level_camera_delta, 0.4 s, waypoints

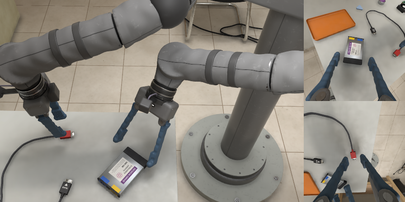R -245 743 470, 14 99 3, -15 -1 99, 40. L -37 749 399, -38 79 -48, -78 0 62, 98. Camera 800, 1 80 59, 100 -1 0

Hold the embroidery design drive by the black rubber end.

R500510499499501500500 L500500500500500500500
